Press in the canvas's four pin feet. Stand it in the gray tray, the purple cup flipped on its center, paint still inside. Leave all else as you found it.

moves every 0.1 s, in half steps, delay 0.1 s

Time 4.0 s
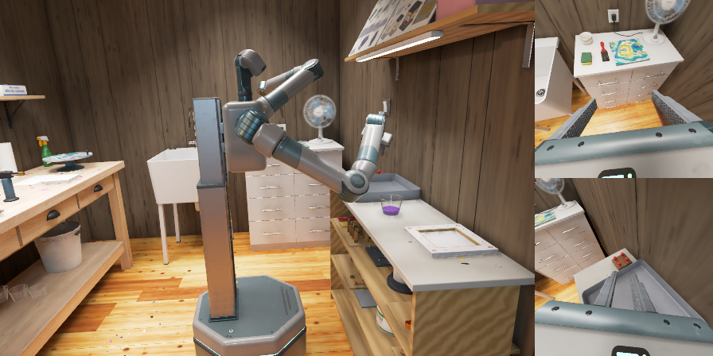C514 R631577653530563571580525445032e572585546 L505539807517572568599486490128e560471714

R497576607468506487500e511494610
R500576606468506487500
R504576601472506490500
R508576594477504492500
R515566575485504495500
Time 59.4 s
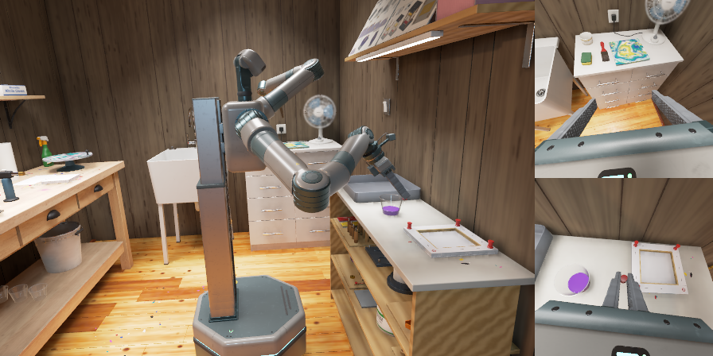C514 R618593530560580495492500400015e524564472 L505539806517572568598486490128e560471713

R473500368500520500500
R474504371498520499500
R476518373498520499500
R474534377498520499500
R475548382500520500500
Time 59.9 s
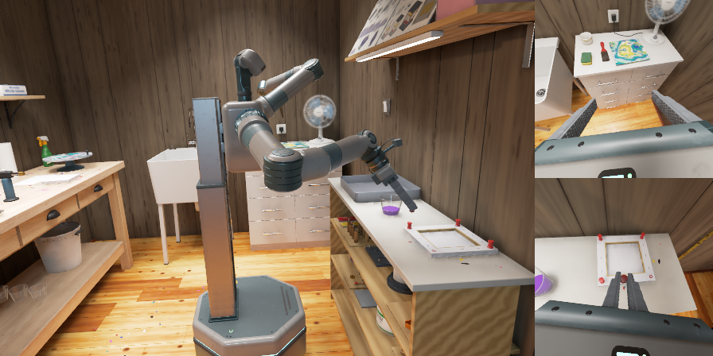C514 R613595502558580486477500403015e505544461 L505539806517572568598486490128e560471713

R477554393500518500500
R482544422500512500500
R489528452500508500500
R493512478
hold
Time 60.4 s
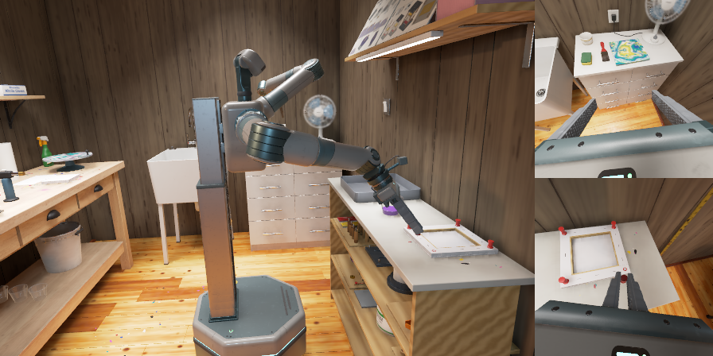C514 R609605482556580480466500406015e498527459 L505539806517572568598486490128e560471713

hold
hold
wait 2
R499498504
R498498506
R498496506
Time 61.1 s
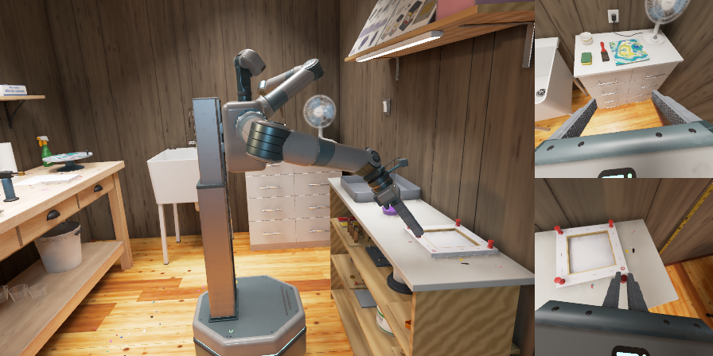C514 R608606481556580479465500406015e497526459 L505539806517572568599486490128e560471713

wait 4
R497498501
hold
hold
R506502500
R516506495
R536514489
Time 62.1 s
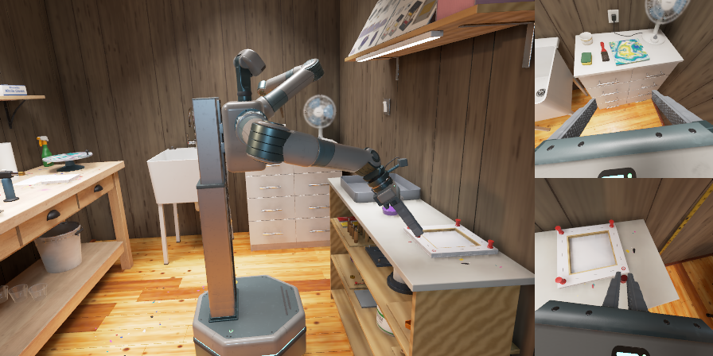C514 R608606481556580479465500406015e498527459 L505539806517572568599486490128e560471713

R550518483
R552524484
R542526487e525570513
R523524493
R509522499
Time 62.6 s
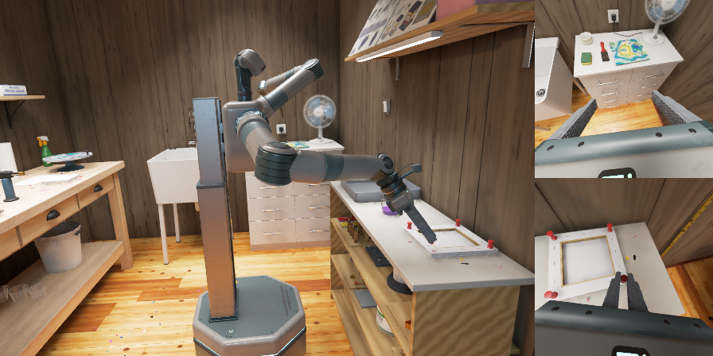C514 R618610478556580479465500406015e502543460 L505539806517572568599486490128e560471713

R499524502
R497524501
R497524501
R497528501
R497536501
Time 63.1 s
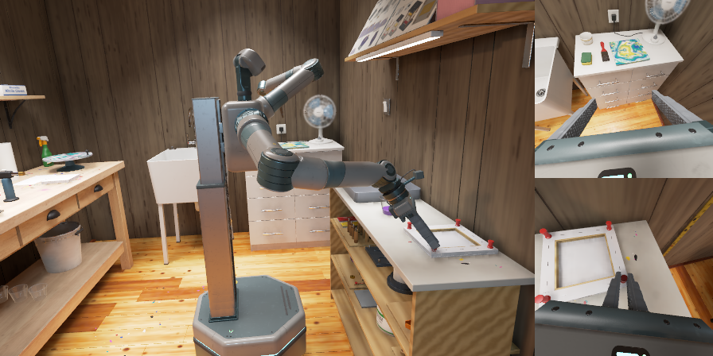C514 R619615477557580479465500406015e503546461 L505539807517572568598486490128e560471714

R497540501
R496544501
R496536501
R496526501
R496516501
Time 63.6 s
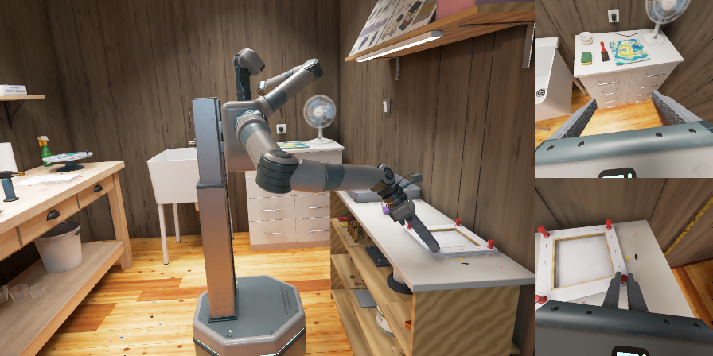C514 R620617477558578478465500406015e503548461 L505539807517572568598486490128e560471713

R496504501
R496494501
R496492501
hold
hold
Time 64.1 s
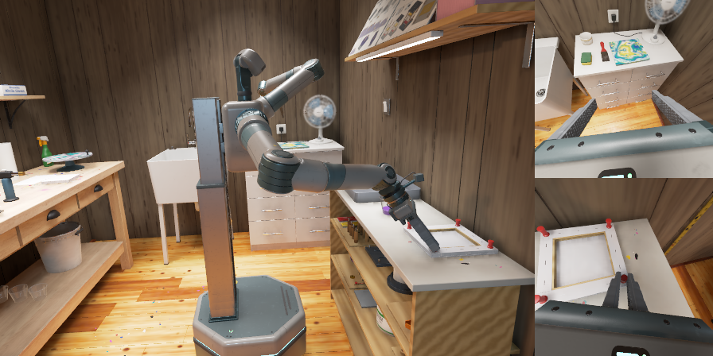C514 R619617477556580479465500406015e503547461 L506539806517572568599486490128e560471713

hold
hold
R499496504501500498517
hold
hold
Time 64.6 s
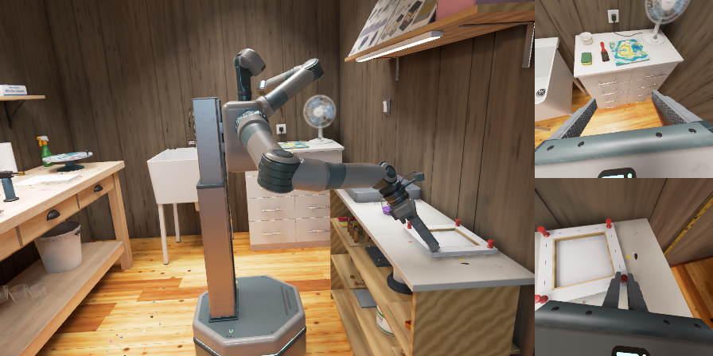C514 R619616477556580479465500406019e503547461 L505539806517572568598486490128e560471714

R497498501
hold
R497492501
R497480501
R497458503
R498438506498498499500
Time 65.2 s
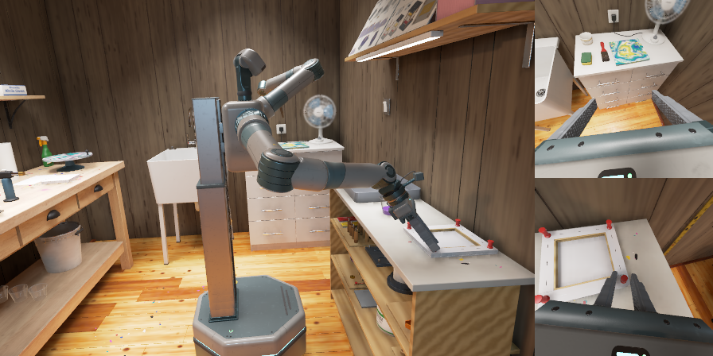C514 R619615477556580479465500406032e503546461 L505539806517572568599486490128e560471714

R495438521499488497500
R491454544499478496500
R488478566498468493500
R486492578499462491500
R485500581499458491500
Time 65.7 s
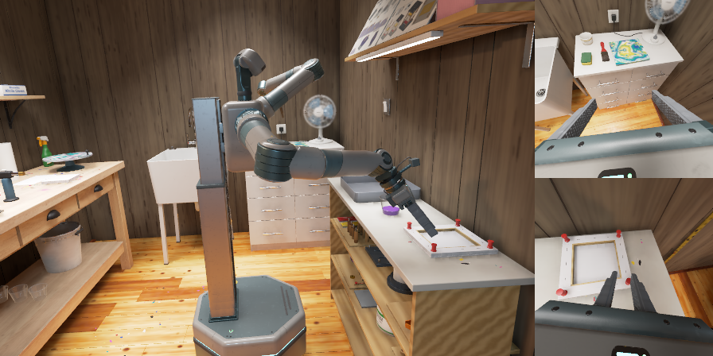C514 R618605483560578484475500403032e501538460 L505539806517572568599486490128e560471714

R485504580499458491500
R489506564501468492500
R492506542500480494500
R495504521501490498500
hold
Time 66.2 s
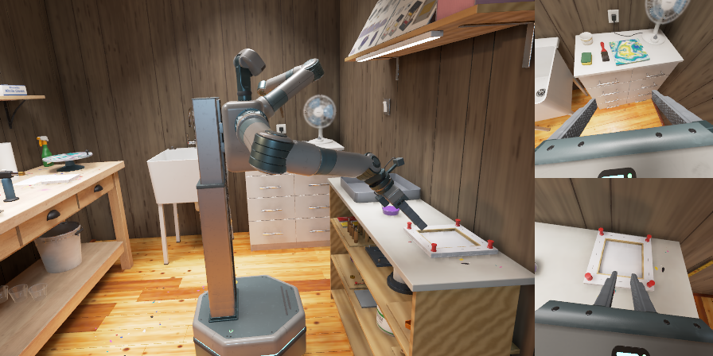C514 R616606498567574500500500400032e499534459 L505539806517572568599486490128e560471713

hold
hold
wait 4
R499498502
R501498504 B499499500
B498498500
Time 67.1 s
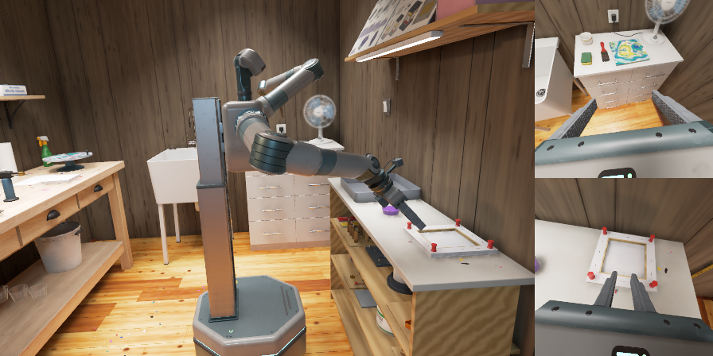C514 R616607499567575501502500400032e499534459 L505539806517572568599486490128e560471713

R502496507 B498497500
R502496507 B498497500
R503498510 B497497500
R505498510 B496496500
R504498512 B496496500
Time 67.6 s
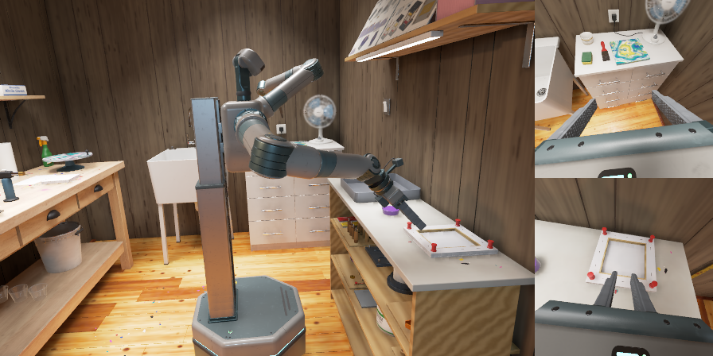C514 R616607499567575502502500400032e499536458 L504539805517572568599486490128e559471712

R506496513 B496495500
R508498513 B495495500
R509496516 B495494500
R511498518 B494493500
R511498518 B494493500
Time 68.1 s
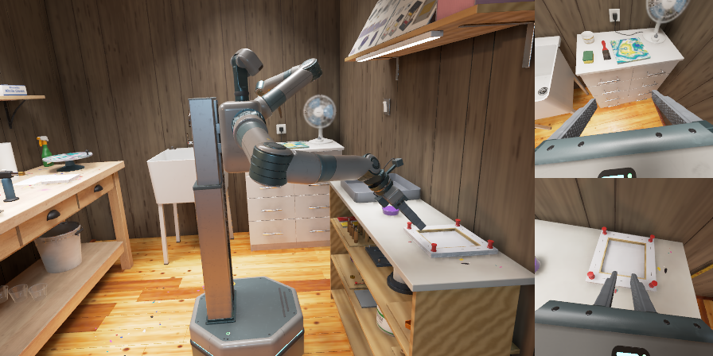C514 R616607499567575502502500400032e498542456 L502539802517572568599486490128e557471710

R513498519 B493492500
R512496521 B493492500
R513496524 B493491500
R515498524 B492492500
R515498524 B492491500
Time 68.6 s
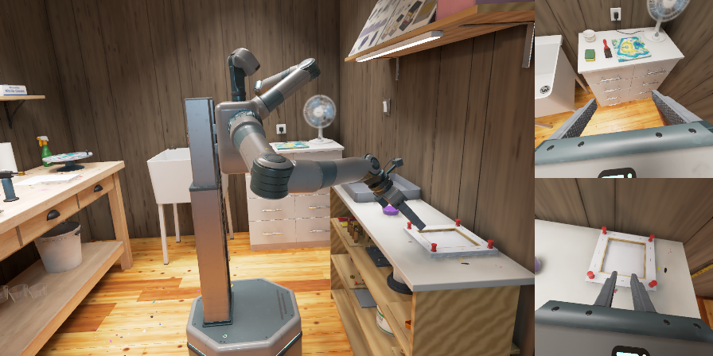C514 R616607499567575502502500400032e499549454 L499539798517572568599486490128e554471705

R516498527 B491490500
R516496527 B491489500
R516500527 B491490500
R518498527 B491489500
R519498532 B490489500
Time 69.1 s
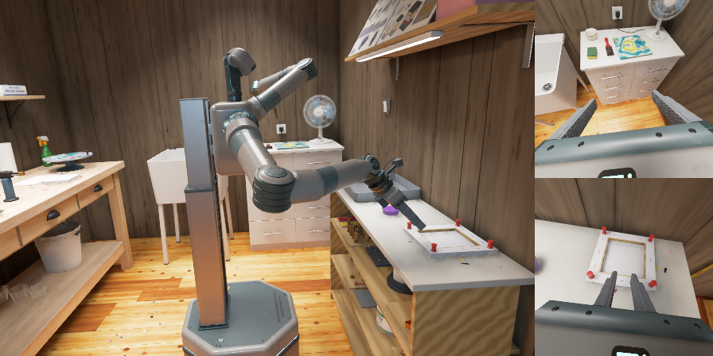C514 R616607498567575502502500400032e499557451 L495539793517572568599486490128e550471700

R521496531 B489488501
R519498532 B489488501
R519496532 B489488500
R521498532 B489488500
R523498533 B489487500
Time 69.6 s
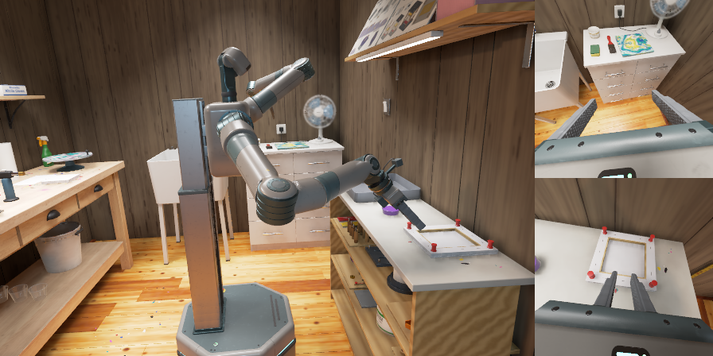C514 R616607499567575502503500400032e501564450 L490539786517572568599486490128e545471694

R523498533 B489487500
R523498533 B489487500
R522498535 B488487500
R524494536 B488486500
R522496535 B488486500
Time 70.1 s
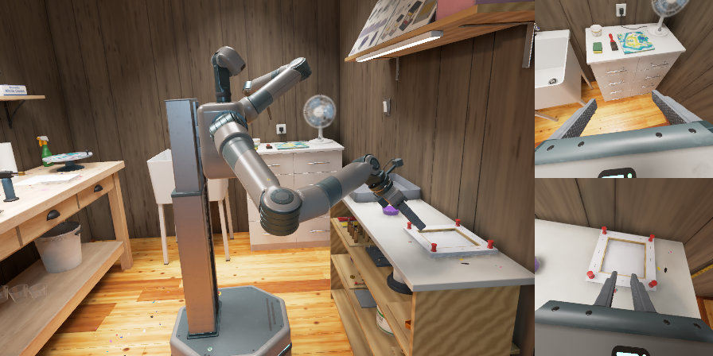C514 R616607499567575502503500400032e503570448 L485539779517572568599486490128e539471687

R524496536 B488486500
R524500536 B488486500
R523498537 B488486500
R523496537 B488486500
R524498536 B487486500
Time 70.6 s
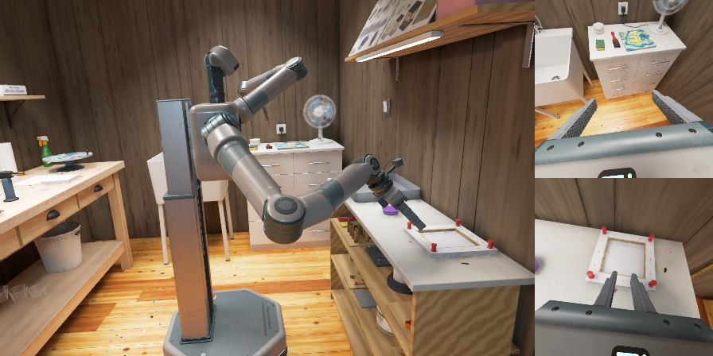C514 R616607498567575502503500400032e505575447 L479539772517572568599486490128e534471679

R523498537 B487486500
R524498536 B488486500
R524496536e536510531 B488486500
R526498536e534510531 B488486500
R524496536e534508531 B488486500
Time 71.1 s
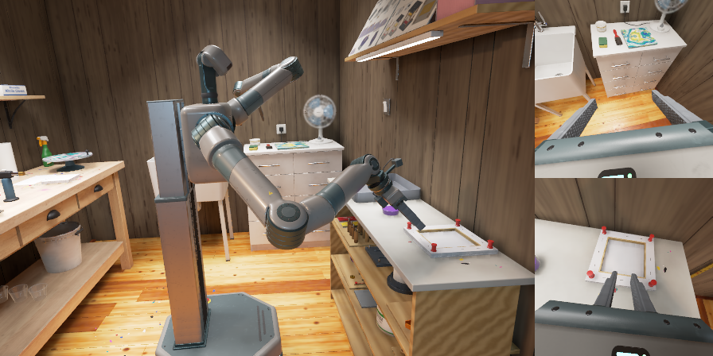C514 R616607498567575502503500400032e507579446 L473539764517572568599486490128e528471671

R522496535 B488487500
R522496535 B488487500
R522498535 B488487501
R524496536 B488486501
R523498533 B489487500
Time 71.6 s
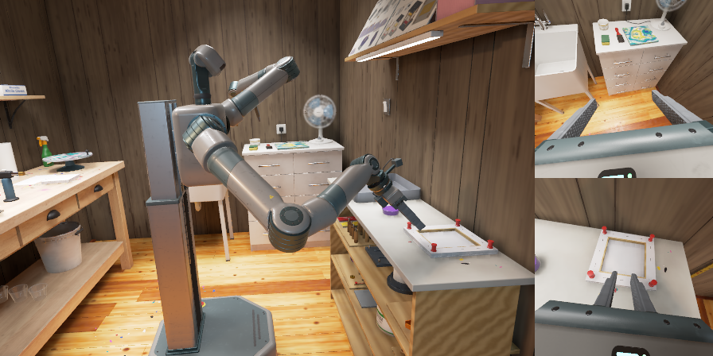C514 R616607499567575502503500400032e508580445 L467539757517572568599486491128e522471664

R521498532 B489487500
R521498532 B489488500
R521498532 B489488500
R519498530 B489488500
R519496530 B490488500
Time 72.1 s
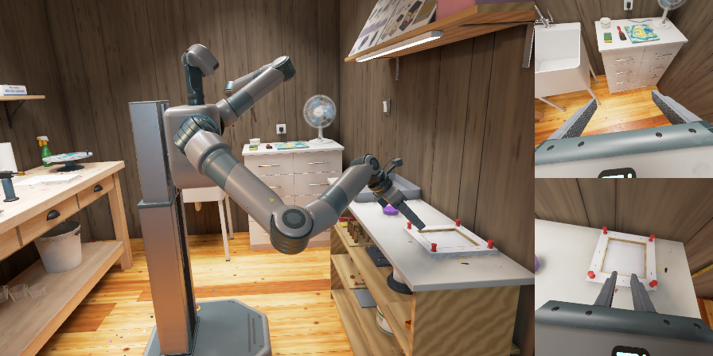C514 R616607499567575502503500400032e509582445 L462539750517572568599486491128e517471657

R519498530 B490488500
R519498530 B490489500
R518498527 B490489500
R516496527 B491490500
R517496525 B492490500
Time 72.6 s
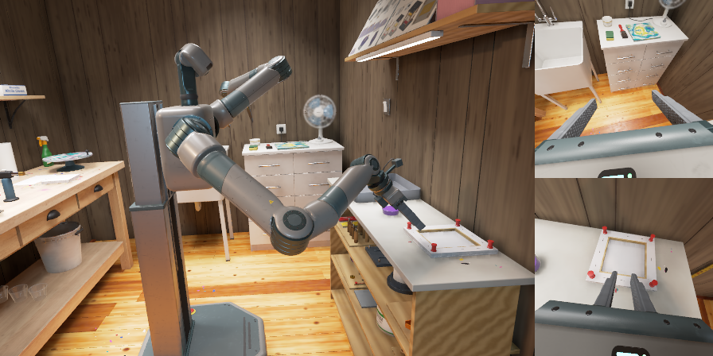C514 R616607499566575502503500400032e509582445 L457539744517572568599486491128e512471651

R517500525 B492491500
R515498524 B492491500
R514496522 B492492500
R512496521 B493492500
R513498519 B493492500
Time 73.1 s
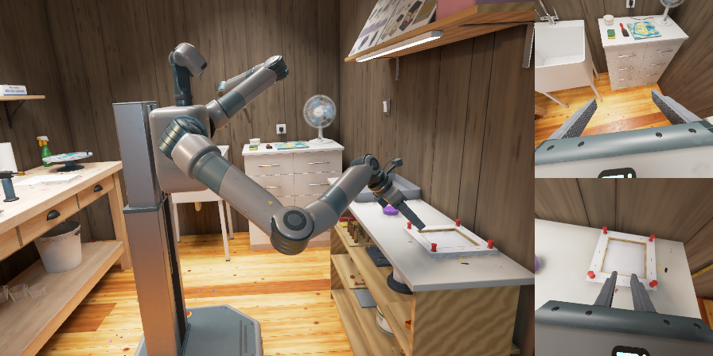C514 R616607499567575502503500400032e509582445 L453539739517572568599486491128e508471646

R511498518 B494492500
R511498517 B494493500
R509498516 B495494500
R509498516 B495495500
R507496515 B496495500
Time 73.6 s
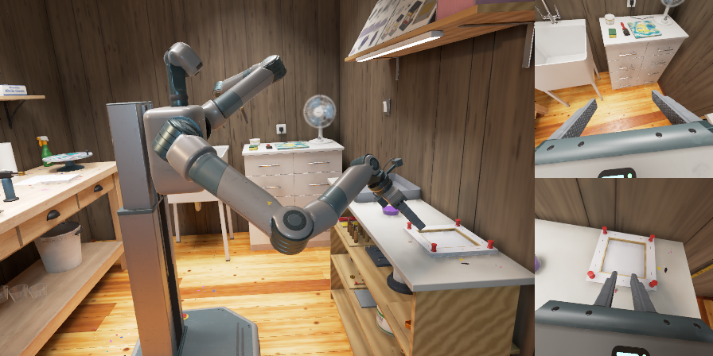C514 R616607499567575502503500400032e509582446 L451539735517572568599486491128e505471642

R506496513 B496495500
R505498510 B496496500
R504498508 B496497500
R502498507 B497497500
R502496505
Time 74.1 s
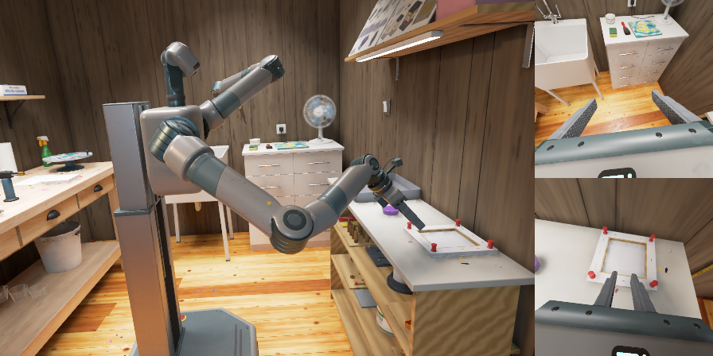C514 R616607499567575502503500400032e509582446 L449539732517572568599486491128e503471640

R503498503 B499498500
hold
R499498502
hold
R497498501
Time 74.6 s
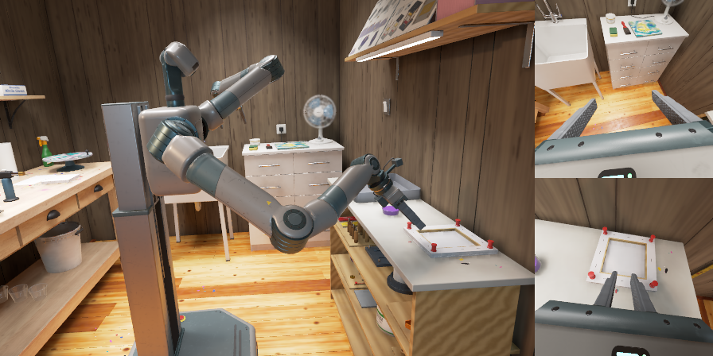C514 R616607499567575502503500400032e509581446 L448539732517572568599486491128e503471639

hold
hold
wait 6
R497498497
hold
hold
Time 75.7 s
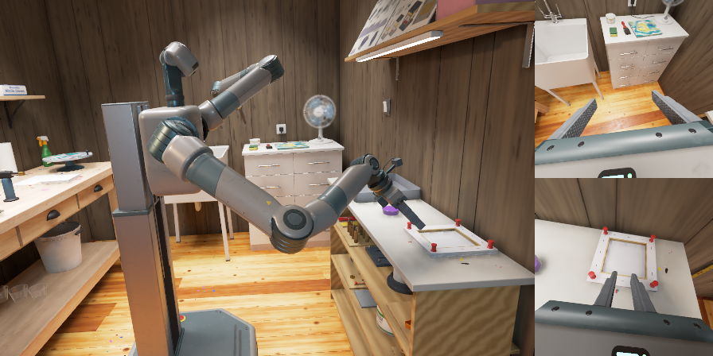C514 R616607499567574502503500400032e509581446 L448539732517572568599486491128e503471639

R499498497
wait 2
R506504500500500500538 L502496507501498503500
R515514501 L508494520502492505500
R532530500 L524488548505484510500
R544544500 L542482576509474516500
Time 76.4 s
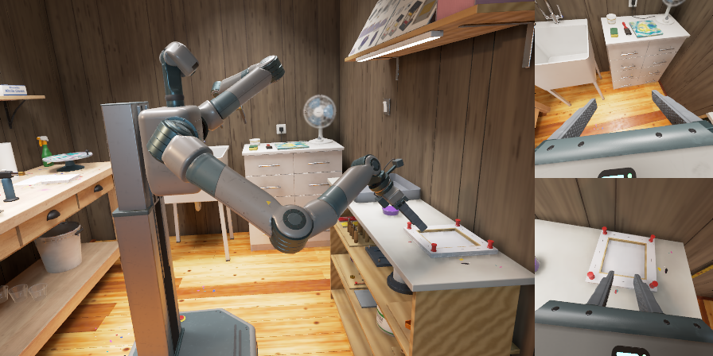C514 R617608499567575502503500400061e509582446 L449539733515572568599487492128e504472638

R552552501 L561480593517470518500
R551552500 L576482600527468520500
R534538501501500498500 L590490596534472518500
R511524499 L599498589541478516500
R482508498501498498500 L606506579544486513500
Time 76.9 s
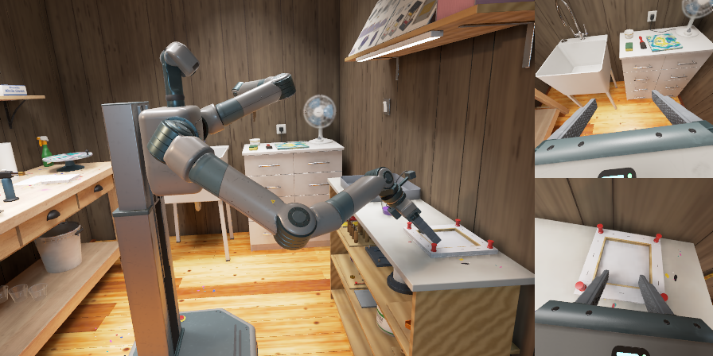C514 R627618499566575502503500400070e511582453 L462536751491563578599499512128e516494630

R461502497501496498500 L612514568547494512500
R441498494501492496500 L618522557548502508500e526668462
R428500494501488496500 L622532546549510506500e513680468
R419500496501484496500 L622538531547518504500e500692470
R417500495501482498500 L620542520544522502500e483702469
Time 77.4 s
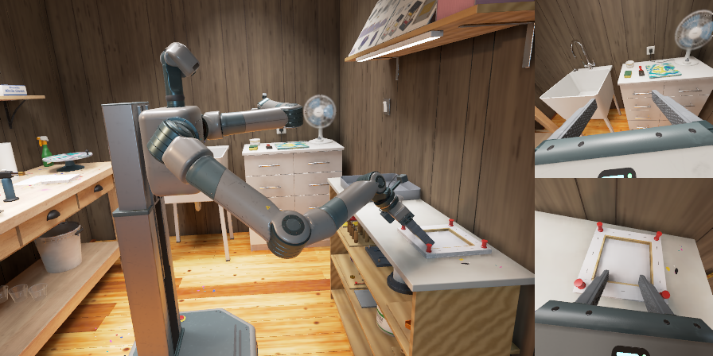C514 R620619499568573505506500400070e506586446 L487540765484533593599501517128e524527623

R415500496501482498500 L615546503540528501500e465710473
R415500494501482498500 L613550492538532500500
R415500496501484496500 L611552479534538499500e432696477
R415500494501484496500 L607552467532540500500e421680477
R417502497501484498500 L600550454528542499500e407672481
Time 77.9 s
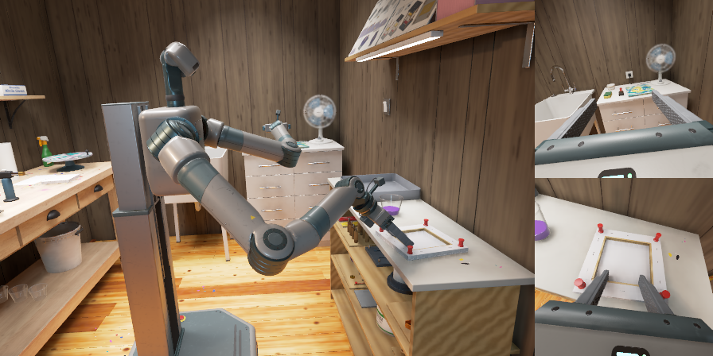C514 R602619498569571514519500402070e494589432 L512550766503504600600499497128e516569617

R421502496499484497500 L595552444525544500500
R436502497498486499500 L592552430522546499500
R452502498498490499500 L589552418519546500500
R473502499500494500500 L585550405515548501500
R487502500 L582550395514548503500
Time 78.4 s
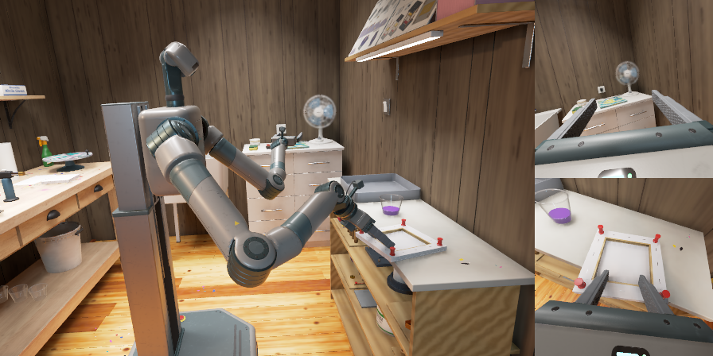C514 R587619498569569521529500404070e484589422 L533561753534487593594502466128e494603614

L577548385512548502500
L573544379509548503500
L571540374507548504500
L567534371508548507500
L564530368508548507500
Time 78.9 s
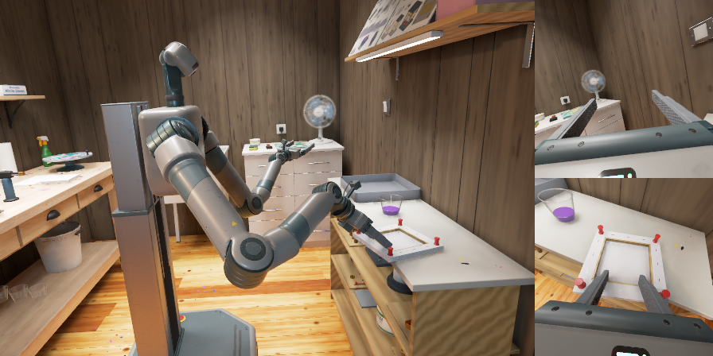C514 R586619498569569522530500405070e483589421 L549572728563482575577507437128e469622612

L560524366508546507500
L556518367511546506500
L550510373511542506500
L534504402509534503500
L522498436508522501500
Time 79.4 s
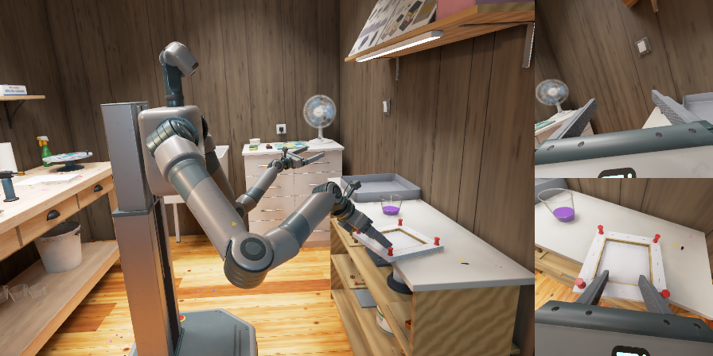C514 R586619498569569522530500405070e483589421 L562579700585482549552515416128e449631616

L511496468504512499500
hold
hold
hold
L497496501
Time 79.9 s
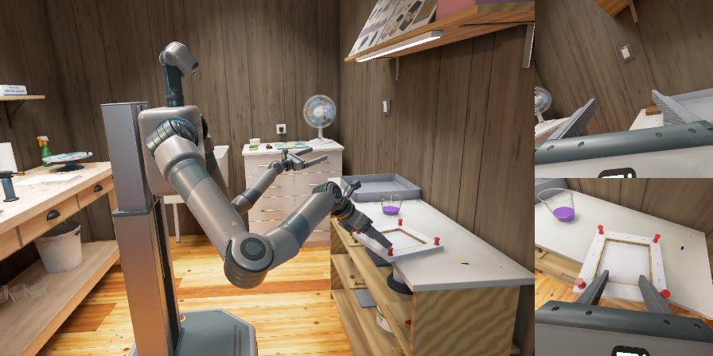C514 R586619498569569522530500405070e483589421 L565579691590481540543518411128e444632620

hold
hold
L497496501
L495494502
hold
hold
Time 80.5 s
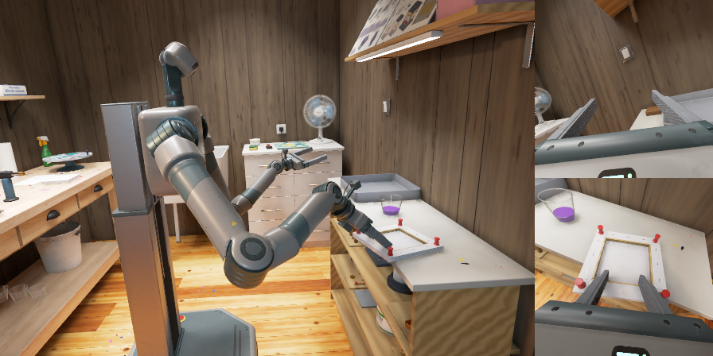C514 R586619498569569522530500405070e483589421 L565579691590481540543518411128e444632620

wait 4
L500500494500502500466e496500507
R498496499 L503500484499504502500e494500504
R496478499505494498500 L511506462499508504500
R496458499512490496500 L517510438498514506500
R491446495522484493500 L527516410497520509500
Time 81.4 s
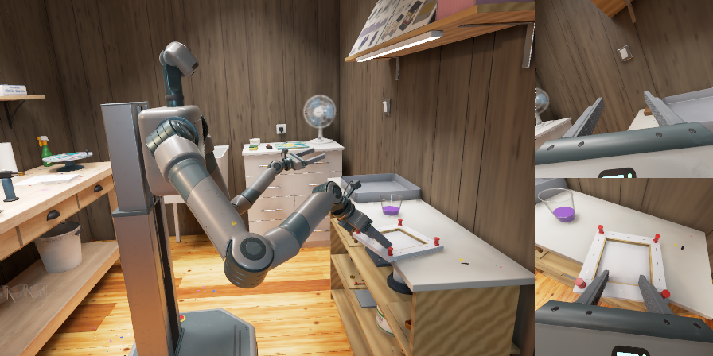C514 R586618498569569523531501405070e483588421 L565579689591482538541518411094e443632621

R483448494528484493493 L531518390494524511500
R472464490532484492500 L534522381494526513500e498502480
R464480488534488495493 L536522377494528513500e499502485
R456492487535492497500 L535524379495528513500
R454496486536494500493 L536522377494530513500
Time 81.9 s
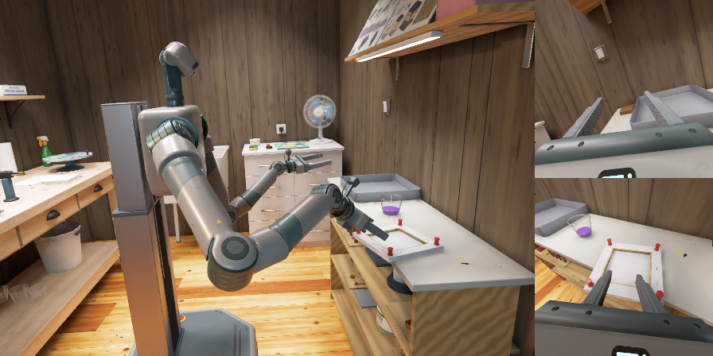C514 R582610496569559543541517410056e474583410 L572583667597491523524517405094e442633616

R450498485538498500500 L536522377494530511500
R451498483539502503493e436478457 L536522377494530511500e513498487
R450496485540506505500e441480463 L535524379494528513500e515496488
R454496486540508507493e446484471 L534522381494528513500
R460498488539510509500e450496481 L534522383494526513500
